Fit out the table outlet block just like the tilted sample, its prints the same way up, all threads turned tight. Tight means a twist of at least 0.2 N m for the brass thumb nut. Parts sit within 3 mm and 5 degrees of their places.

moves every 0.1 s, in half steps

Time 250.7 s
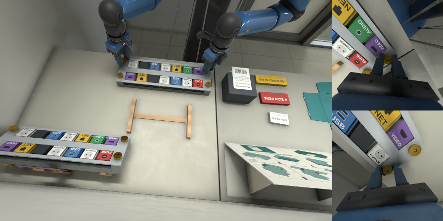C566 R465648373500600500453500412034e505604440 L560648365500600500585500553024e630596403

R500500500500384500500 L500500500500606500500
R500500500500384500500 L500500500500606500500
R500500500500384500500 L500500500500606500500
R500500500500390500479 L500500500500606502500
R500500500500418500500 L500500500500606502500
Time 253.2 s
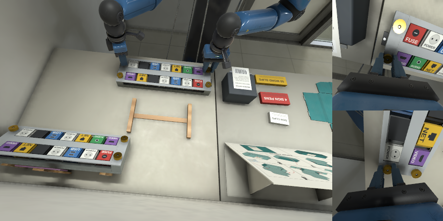C566 R465649373499600501527501404024e505604440 L560649366500600500400500497025e630596403

R500500498498574500500 L500500500500514500500
R500500498498548500500
hold
hold
hold
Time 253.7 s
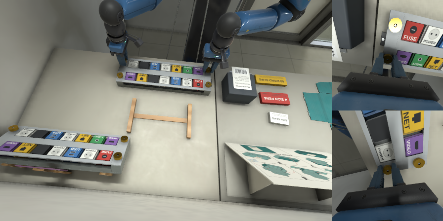C566 R465649373500600500485500401025e505604440 L560649366500600500400500507025e630596403

R500500498500542500500 L500500498500500500511
R500500498500582500500
R500498498500588500500 L500498498
R500498500500582500500 L498496498500500500540
R500500500500580500500 L496480497500500500540
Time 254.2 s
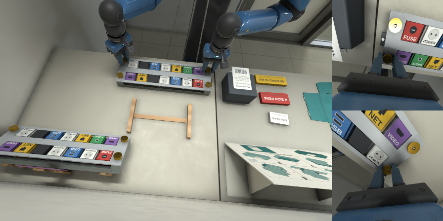C566 R465649373500600501431500428024e505604440 L560648365500600500400500507037e630596403

R500500500500574500500 L493462493500500502540
R500500500500548500500 L477438478497500506528
L457420459492500511500
R500500502500504500500 L436412438487500518500
L422414424482500524500
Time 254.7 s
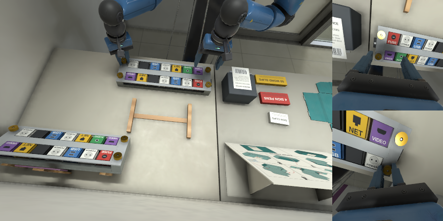C566 R465649373500600500410500456025e505604440 L553633359493600496400494508080e620601399

L422434424485500520500
L433456433490500515500
L452476453493500507500
L472492472
L488500488
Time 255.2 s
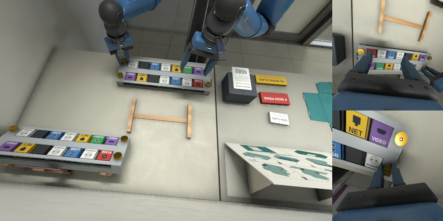C566 R465649373500600500410500457025e505604440 L536620341480597486402481509080e603604389

L496500497
hold
hold
R500500502500500500511
hold
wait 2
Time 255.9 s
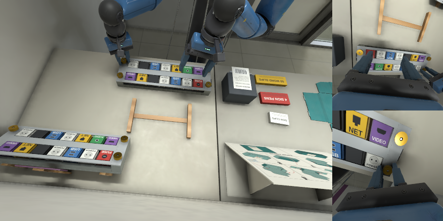C566 R465649373500600500410500457028e505604440 L535620340480597486402481509080e602604389

hold
hold
hold
R500498498
R500494500500500500530
R498482502
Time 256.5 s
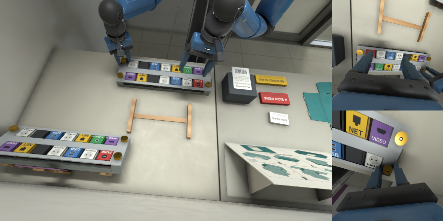C566 R465648373500600500410500457036e505604440 L535620341480597486402481509080e602604389

R491468505500500500540
R476462511500500500540
R458466522500500500530
R436480533
R419492541
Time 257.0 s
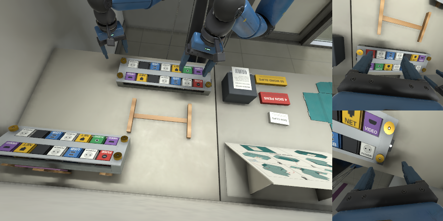C566 R455640378500600500410500457080e505604436 L535620341480597486402481509080e602604389

R419498543
R428500538
R448500527
R469500516
R487500506
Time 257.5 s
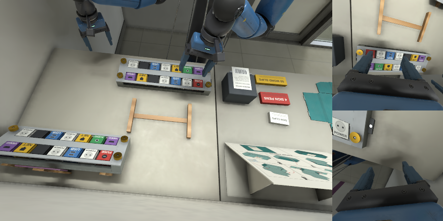C566 R439640386501600500410500457079e501604431 L535620341480597486402481509080e602604389

hold
R500500500
hold
hold
hold
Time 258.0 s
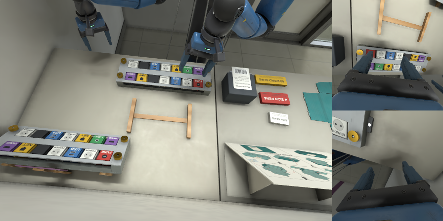C566 R439640386500600500410500457079e501604431 L535620341480597486402481509080e602604389

hold
hold
hold
hold
hold
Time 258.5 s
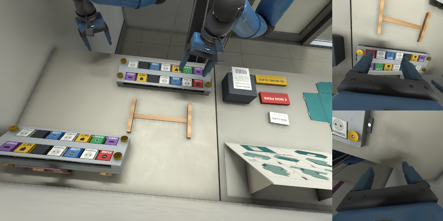C566 R439640386500600500410500457079e501604431 L535620341480597486402481509080e602604389

done
